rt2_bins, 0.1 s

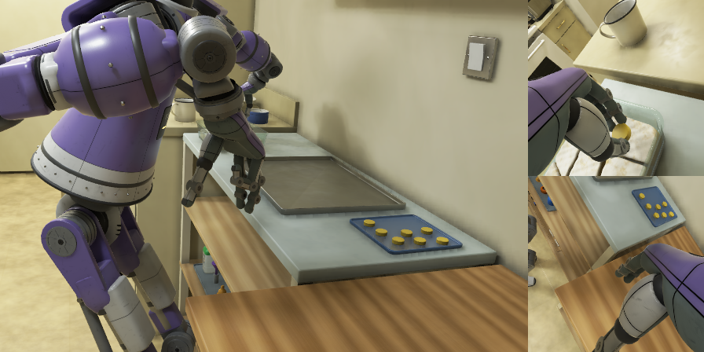R 236 -383 178, -15 -21 -97, 56 79 -26, 96, tips 15 -12 123, 23 106 124, 6 106 125, -10 40 66. L 96 769 79, 1 0 -100, 98 -19 1, 17, tips 14 -29 125, 24 -61 125, 6 -61 125, -10 -41 59. Base. Camera 360 -1107 441, -8 95 -29, 99 11 7

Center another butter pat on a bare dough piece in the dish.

0 128 128 128 128 128 128 0 128 128 128 128 128 128 128 128 128 128 128 128 128 128 123 128 128 128 247 128 128 128 128 128 128 128 128 128 128 128 128 128 128 128
